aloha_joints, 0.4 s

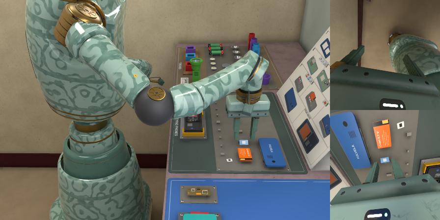R joints 67 45 -60 91 107 -118 -14, 532 -283 832, -1 -1 -100, -100 -6 1, 36. L joints -31 12 4 113 37 -85 26, 169 309 570, -1 -1 -100, 1 -100 1, 110. Torso joints 267. Base. Camera 366 -1147 1433, -6 86 -51, 100 5 -4
[-0.537, 0.210, 0.070, 1.964, 0.653, -1.489, 0.460, 1.00, 1.170, 0.778, -1.040, 1.591, 1.865, -2.067, -0.249, 0.32, 0.267, 0.000, 0.000, 0.000]

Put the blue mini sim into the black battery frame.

[-0.537, 0.209, 0.070, 1.964, 0.653, -1.489, 0.460, 1.00, 1.162, 0.777, -1.040, 1.589, 1.854, -2.057, -0.240, 0.32, 0.267, 0.000, 0.000, 0.000]
